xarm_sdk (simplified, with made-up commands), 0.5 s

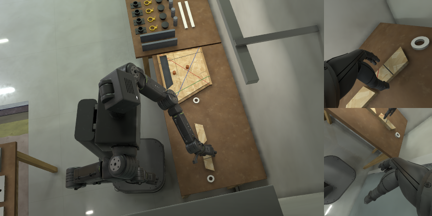R 130 -198 92, -32 0 -95, 95 0 -32, 81, tips 13 -10 103, 18 89 104, 3 90 105, -11 90 102, -24 88 86. L 489 -66 50, -2 0 -100, -100 -1 2, 63, tips 13 -2 105, 20 -78 106, 5 -77 106, -8 -34 55, -18 -33 50. Base. Camera 254 -398 1645, -2 38 -93, 100 -2 -3
right.set_servo_cartesian([130.0, -198.3, 92.1, -161.2, 0.1, 89.9])
right.set_gripper_position(850)
right.move_thumb(12.6, -10.4, 103.3)
right.move_index(17.7, 89.0, 104.3)
right.move_middle(3.3, 89.7, 105.3)
right.move_ring(-10.5, 90.0, 102.2)
right.move_little(-23.7, 87.9, 85.7)
left.set_servo_cartesian([488.9, -66.4, 49.8, 179.1, 0.0, -89.6])
left.set_gripper_position(666)
left.move_thumb(12.6, -1.8, 104.7)
left.move_index(20.3, -77.8, 105.6)
left.move_middle(4.9, -77.4, 105.7)
left.move_ring(-8.4, -33.9, 55.5)
left.move_little(-17.6, -32.8, 50.1)
base.move(0.0, 0.0, 0.0)

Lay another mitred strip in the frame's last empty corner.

right.set_servo_cartesian([130.1, -198.2, 91.9, -161.2, 0.1, 89.9])
right.move_index(17.8, 89.0, 104.3)
right.move_middle(3.3, 89.6, 105.3)
right.move_ring(-10.6, 89.9, 102.2)
left.set_servo_cartesian([498.3, -87.2, 35.8, 180.0, -0.1, -81.6])
left.set_gripper_position(667)
left.move_index(20.2, -78.3, 105.6)
left.move_middle(5.6, -77.9, 105.8)
left.move_ring(-8.5, -34.1, 55.5)
left.move_little(-18.1, -32.9, 49.4)
base.move(0.1, 0.1, 0.0)
